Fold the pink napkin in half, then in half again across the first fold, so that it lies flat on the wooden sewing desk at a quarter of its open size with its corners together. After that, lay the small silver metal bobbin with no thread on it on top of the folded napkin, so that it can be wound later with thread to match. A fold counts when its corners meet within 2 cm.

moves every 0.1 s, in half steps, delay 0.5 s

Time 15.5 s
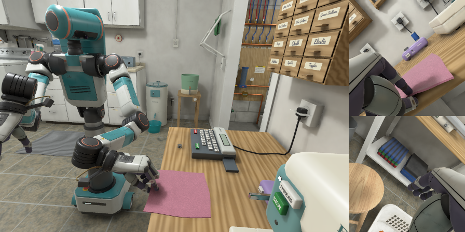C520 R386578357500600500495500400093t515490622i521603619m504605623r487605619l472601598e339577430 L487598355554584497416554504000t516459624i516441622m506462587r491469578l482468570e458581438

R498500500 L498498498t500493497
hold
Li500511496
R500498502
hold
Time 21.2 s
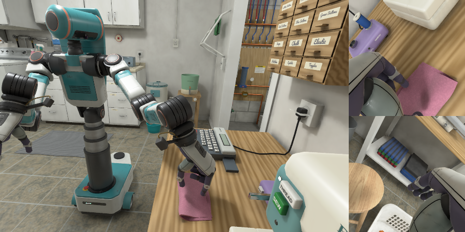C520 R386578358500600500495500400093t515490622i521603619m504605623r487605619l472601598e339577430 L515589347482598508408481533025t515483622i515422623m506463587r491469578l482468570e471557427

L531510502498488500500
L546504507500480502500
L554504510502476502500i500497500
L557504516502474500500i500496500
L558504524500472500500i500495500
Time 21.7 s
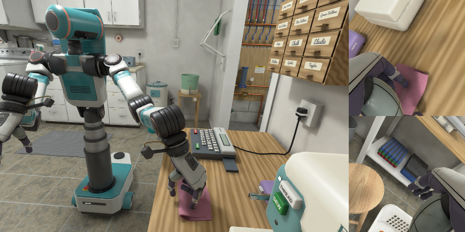C520 R386578357500600500495500400093t515490622i521603619m504605623r487605619l472601598e340577430 L510595343482598511414479546025t515483622i515423623m506463587r491469578l482468570e468558425

L555504532500472500500i500494500
L550504539500472500500
R500498500 L544504540500474500500i499494500
R500500498 L536504537502478500500i499495500
R498500498 L522504529502484500500
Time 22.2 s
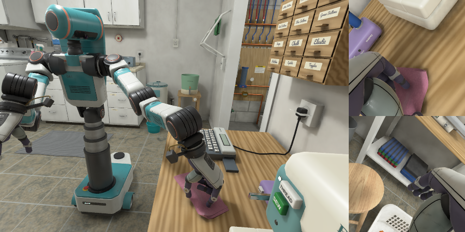C520 R386578357500600500495500400093t515490622i521603619m504605623r487605619l472601598e339577430 L523595345480598506406479528023t515483622i515425623m506464587r491469578l482468570e471549422

Li499496499
hold
hold
Li499498500
R502498502 L501492508i499499500
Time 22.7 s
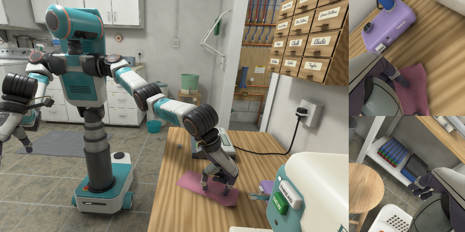C520 R386578358500600500495500400093t515490622i521603619m504605623r487605619l472601598e340577430 L535595354479598501402479506025t515483622i515421623m506464587r491469578l482468570e475545425

L497474508500502502500
L488468512500508498500i500502500
L469480521499516494500i501503500e515566546
L458494528499524494500
L451500536499530494500
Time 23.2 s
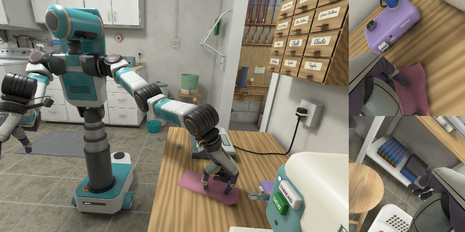C520 R386578357500600500495500400093t515490622i521603619m504605623r487605619l472601598e339577430 L535595354479598501402479505027t515483621i515419623m506464587r491469578l482468570e476546425

L443500539497532492500
L441498541497532490500
R500500500 L443502541499532492500
R502500500 L454512533499526494500
L469520525499518496500
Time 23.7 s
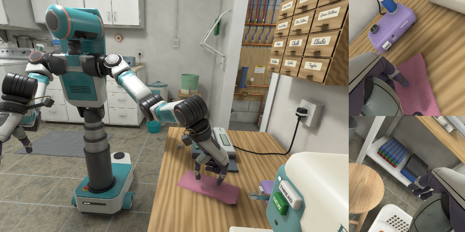C520 R386578357500600500495500400093t515490622i521603619m504605623r487605619l472601598e340577430 L529590360484599503403484519026t515483621i515421623m506464587r491469578l482468570e479559435

L484526513500510498500
L492526503
L489516494500492500500
R498500500 L476504485500482500500
L467502479500474502500
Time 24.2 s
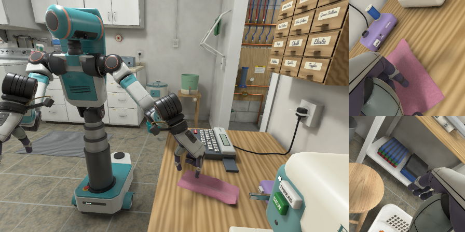C520 R386578358500600500495500400093t515490622i521603619m504605623r487605619l472601598e339577430 L514592370493600504411492545026t515483621i515422623m506464587r491469578l482468570e481575453

L464504477500470502500
L462504477500470500500i500501501
L460504478502470500500i500502501
L460504478502470502500
L460504478500470502500i501504500
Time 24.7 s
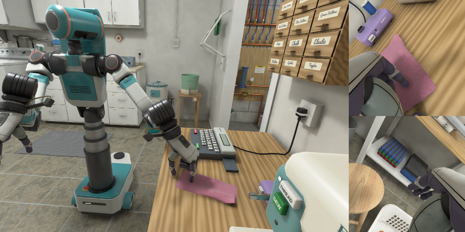C520 R386578357500600500495500400093t515490622i521603619m504605623r487605619l472601598e340577430 L510596369494600503408493540026t515483621i515421623m506464587r491469578l482468570e478578454

L467504481500474500500i501504500
L473502484500478500500i501504500
L482502490500486502500
hold
hold
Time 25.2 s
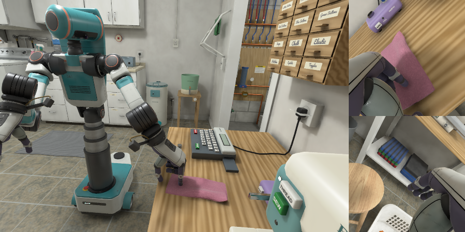C520 R386578358500600500495500400093t515490622i521603619m504605623r487605619l472601598e339577430 L500596362493600501401493512026t515483622i514420623m506464587r491469578l482468570e469578442

hold
R500498500
hold
L488504502500498500500i500499500
R498500498 L476504502500494500500
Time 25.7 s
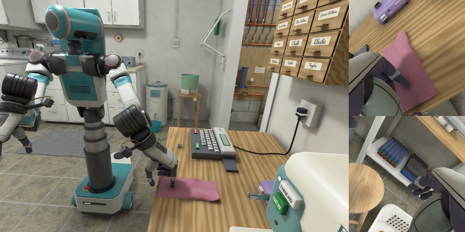C520 R386578358500600500495500400093t515490622i521603619m504605623r487605619l472601598e339577430 L495596359493600500400493498025t515483622i515423623m506464587r491469578l482468570e463576436

L470504500500494502500
L472504502500494502500
R502498502 L484504504
hold
L498504500i500503499
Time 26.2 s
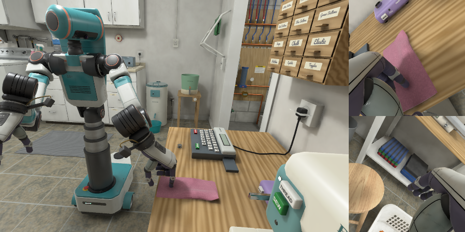C520 R386578358500600500495500400093t515490622i521603619m504605623r487605619l472601598e340577430 L493596359493600500400493497025t515483622i515422623m506464587r491469578l482468570e463577436

hold
L496504501
L490502501
L486502502
L490498501501504494500i500502501
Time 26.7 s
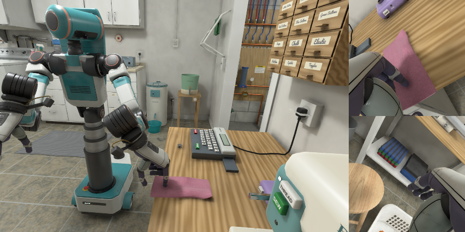C520 R386578357500600500495500400093t515490622i521603619m504605623r487605619l472601598e340577430 L489596360493600499400493493026t515483622i515421623m506464587r491469578l482468570e460578435

L498494502502510484500
L504494501500514476500i500500501
L504500501500514472500i500499500
L500506502499510468500i500498500e513510522
L496508503499504466500
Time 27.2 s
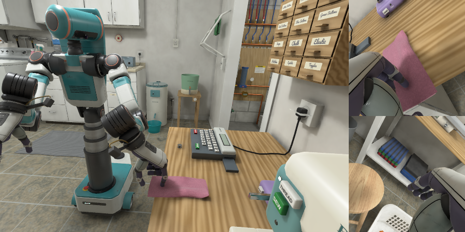C520 R386578357500600500495500400093t515490622i521603619m504605623r487605619l472601598e340577430 L487596360494600499400494494025t515483621i515423622m506464587r491469578l482468570e459578435

R500500500 L496510501497502466500
R500500500 L496512503497500466500
L496512503499500466500
R502500500 L496512501499500466500
R500500500 L508510501498500474500
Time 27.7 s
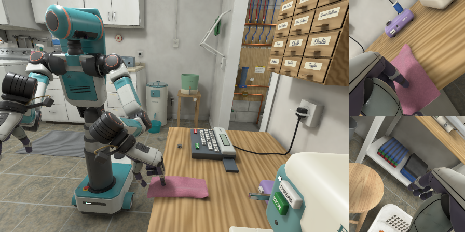C520 R386578358500600500495500400093t515490622i521603619m504605623r487605619l472601598e339577430 L488597360523597499403523505025t515483622i515422623m506464587r491469578l482468570e462581440

L522506501498500486500
L520500499499500494500
L506498499
hold
hold
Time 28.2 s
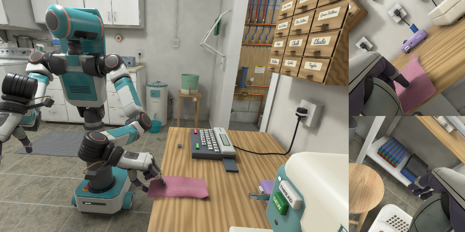C520 R386578357500600500495500400093t515490622i521603619m504605623r487605619l472601598e340577430 L488599360550586498414550504025t515483622i515422623m506464587r491469578l482468570e461583442

L498498500i500497500
L496498501t500496501i500501500
L496496501i500501500
L496496501t500497500i500501500
L496496501t500496500i500501500
R500498502 L496496503t500496500
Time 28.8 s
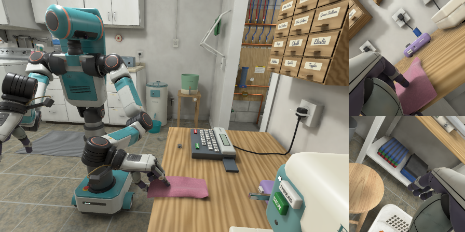C520 R386578357500600500495500400093t515490622i521603619m504605623r487605619l472601598e340577430 L491600360554584497416554504026t515483622i515421623m506464587r491469578l482468570e462583443

L496498501t500497500
L494498499t500496500
L494496499t500496500
Lt500496500
L496498501t500496500i500495500
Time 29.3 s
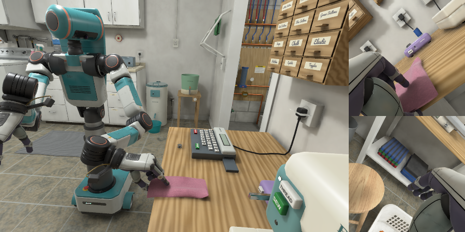C520 R387578358500600500495500400093t515490622i521603619m504605623r487605619l472601598e340577430 L491599360554584497416554504020t515478622i515422623m506464587r491469578l482468570e462583443

L496498503t500496500
L496496503t500496500
Lt500496500i500497500
L498498502t500496500i500497500e490506499
L496498501t500496500e484510500
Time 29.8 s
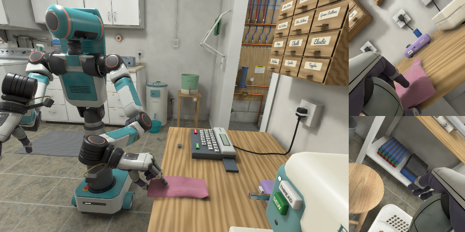C520 R386578357500600500495500400093t515490622i521603619m504605623r487605619l472601598e340577430 L489599360554584497416554504015t515473622i515422623m506464587r491469578l482468570e461583442

L494496501t500496500e484510500
Lt500497500e488508500
Lt500497500
hold
L498498500t500498500
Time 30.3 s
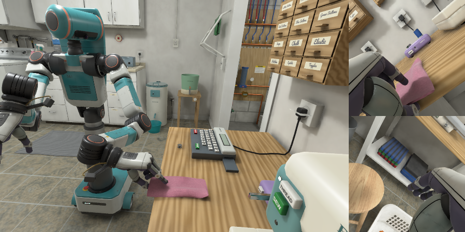C520 R386578357500600500495500400093t515490622i521603619m504605623r487605619l472601598e340577430 L489598360554584497416554504012t515467622i515416623m506464587r491469578l482468570e460584442

Lt499497500
hold
L500498502t500497500
R500500500 Lt500497500
R500500500 L502500502t504488495i505502501
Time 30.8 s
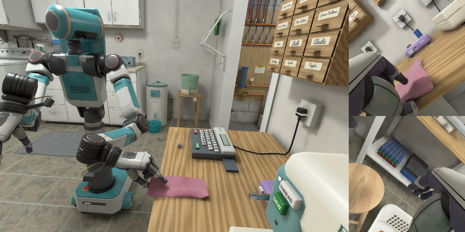C520 R386578357500600500495500400093t515490622i521603619m504605623r487605619l472601598e340577430 L488598360554584497416554504008t516463622i515415623m506464587r491469578l482468570e457586442

R500498500 Li505510501
Li505514501
Lt501495497i503514500
Li501514499
Li500514498
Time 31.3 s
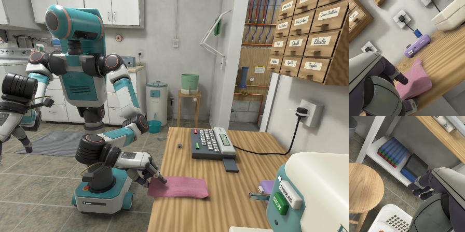C520 R386578358500600500495500400093t515490622i521603619m504605623r487605619l472601598e339577430 L488598360554584497416554504006t515460623i516415623m506463587r491469578l482468570e457586442

L498498500i500513497
Li500512498
Li499512497
Li499512496
L500500500i499508498
